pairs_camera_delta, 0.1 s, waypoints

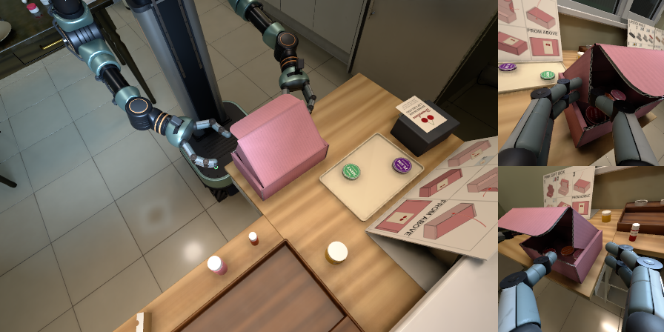R -83 -50 742, 92 40 -2, -39 87 -30, 73, tips 0 -46 146, 12 44 147, -12 44 147. L 152 -149 780, 16 94 -30, -99 13 -10, 0, tips 0 10 146, 12 -6 146, -12 -8 147. Base. Camera 731, -11 -48 -87

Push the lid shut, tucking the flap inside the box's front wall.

R: position x=-15 y=+10 z=-20 rotation rx=+0.6 ry=-10.2 rz=-6.7 grip=+23 thumb thumb_x=+0 thumb_y=-12 thumb_z=+0 index index_x=+0 index_y=+13 index_z=+0 middle middle_x=+0 middle_y=+12 middle_z=+0 | L: position x=-1 y=+2 z=+2 rotation rx=+0.3 ry=+0.0 rz=+0.4 thumb thumb_x=+0 thumb_y=-11 thumb_z=-5 index index_x=+0 index_y=+6 index_z=-2 middle middle_x=+0 middle_y=+11 middle_z=-5 | base forward=+0 left=+0 turn_left=+0.0
